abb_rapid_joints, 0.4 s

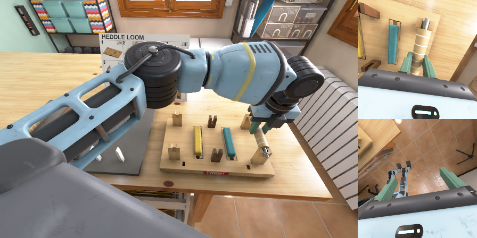R joints 15 114 26 122 -58 95 -141, 326 -378 270, 0 0 -100, 0 -100 0, 110. L joints 116 -7 -101 59 95 -84 85, 546 -74 97, 12 4 -99, 34 -94 0, 27. Torso joints 470. Base. Head 24 45. Camera 145 33 472, 65 29 -71, 40 -91 0
T_ROB_R: MoveAbsJ [15.2,114.0,25.7,121.7,-57.9,94.9,-140.8], vmax, fine, tool0;
T_ROB_R: g_MoveTo 110.0;
T_ROB_L: MoveAbsJ [115.7,-7.3,-100.6,58.6,95.3,-83.7,85.4], vmax, fine, tool0;
T_ROB_L: g_MoveTo 26.9;
Set_torso [470.4];
Set_base [0.0,0.0,0.0];
Set_head [23.9,44.9];

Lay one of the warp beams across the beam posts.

T_ROB_R: MoveAbsJ [15.1,114.0,25.7,121.6,-57.9,94.9,-140.9], vmax, fine, tool0;
T_ROB_L: MoveAbsJ [113.3,-7.6,-100.2,55.7,95.9,-83.4,82.9], vmax, fine, tool0;
T_ROB_L: g_MoveTo 0.0;
Set_base [-0.1,0.1,0.0];
